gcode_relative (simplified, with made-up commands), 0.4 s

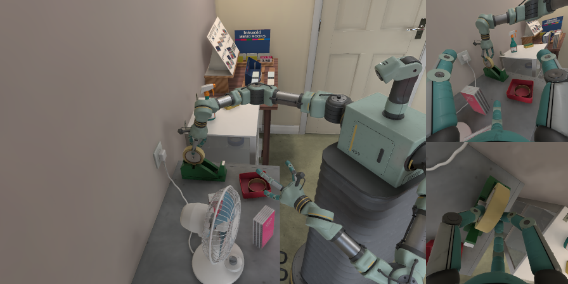R 560 -584 179, 21 -19 -96, -61 -79 2, 24, tips 0 -32 149, 9 10 148, -10 10 148. L 435 -135 290, 5 -100 0, -96 -5 26, 142, tips 0 82 146, 71 -41 147, -71 -41 147. Base. Camera 947 504 1107, -32 -72 -62, -88 46 -8

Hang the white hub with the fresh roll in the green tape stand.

T1 G91 G1 X1.0 Y0.2 Z-28.3 A0.0 B0.3 C0.0 S9.0
